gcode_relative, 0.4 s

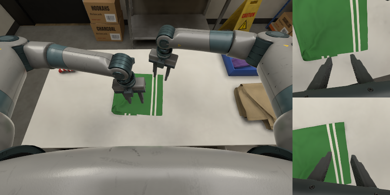R 576 -80 925, -1 -1 -100, -35 -94 1, 54. L 417 51 942, -1 -13 -99, -3 -99 13, 51. Base. Head 0 63. Camera 120 0 1561, 45 0 -89, 0 -100 0

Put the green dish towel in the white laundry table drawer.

T1 G91 G1 X37.2 Y78.0 Z-27.4 A0.2 B0.1 C10.4 S53.9
T2 G91 G1 X1.2 Y3.1 Z-36.4 A4.5 B-0.5 C-0.8 S51.5
